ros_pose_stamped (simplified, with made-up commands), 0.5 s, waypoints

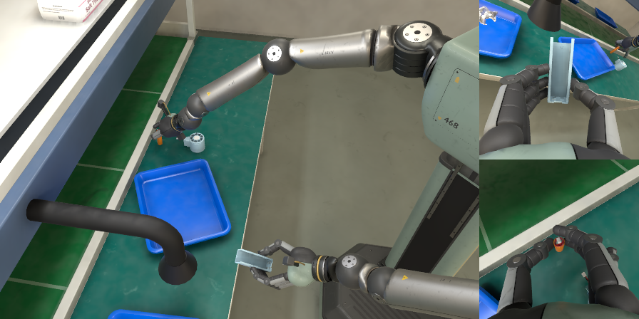R 544 -826 71, 20 -71 -68, -96 -27 0, 13, tips 0 -16 144, 23 0 143, 0 15 147, -23 87 141. L 595 -150 161, 48 -75 -46, -69 -64 33, 27, tips 0 23 145, 23 -22 147, 0 -22 147, -23 -21 147. Camera 940 222 1081, -40 -55 -73, -81 58 1
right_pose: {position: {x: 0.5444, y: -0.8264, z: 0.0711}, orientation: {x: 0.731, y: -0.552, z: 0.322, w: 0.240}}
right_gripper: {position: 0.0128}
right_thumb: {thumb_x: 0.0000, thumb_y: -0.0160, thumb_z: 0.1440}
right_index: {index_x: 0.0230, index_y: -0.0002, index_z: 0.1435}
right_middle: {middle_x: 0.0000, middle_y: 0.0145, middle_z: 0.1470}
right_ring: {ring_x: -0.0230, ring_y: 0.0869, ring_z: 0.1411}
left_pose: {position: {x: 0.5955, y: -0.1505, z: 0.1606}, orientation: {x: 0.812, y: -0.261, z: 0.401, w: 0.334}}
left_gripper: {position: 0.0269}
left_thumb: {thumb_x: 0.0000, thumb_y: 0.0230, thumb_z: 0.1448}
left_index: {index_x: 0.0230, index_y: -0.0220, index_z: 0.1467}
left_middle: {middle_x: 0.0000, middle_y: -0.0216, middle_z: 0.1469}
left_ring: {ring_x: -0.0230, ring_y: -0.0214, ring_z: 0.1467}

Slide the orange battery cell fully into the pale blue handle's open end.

right_pose: {position: {x: 0.5718, y: -0.7450, z: 0.1207}, orientation: {x: 0.818, y: -0.487, z: 0.296, w: 0.085}}
right_gripper: {position: 0.0001}
right_thumb: {thumb_x: 0.0000, thumb_y: -0.0085, thumb_z: 0.1414}
right_index: {index_x: 0.0230, index_y: 0.0002, index_z: 0.1435}
right_middle: {middle_x: 0.0000, middle_y: 0.0015, middle_z: 0.1420}
right_ring: {ring_x: -0.0230, ring_y: 0.0819, ring_z: 0.1438}
left_pose: {position: {x: 0.5982, y: -0.1819, z: 0.1543}, orientation: {x: 0.794, y: -0.310, z: 0.394, w: 0.343}}
left_gripper: {position: 0.0121}
left_thumb: {thumb_x: 0.0000, thumb_y: -0.0195, thumb_z: 0.1182}
left_index: {index_x: 0.0230, index_y: 0.0060, index_z: 0.1348}
left_middle: {middle_x: 0.0000, middle_y: 0.0073, middle_z: 0.1339}
left_ring: {ring_x: -0.0230, ring_y: 0.0066, ring_z: 0.1347}
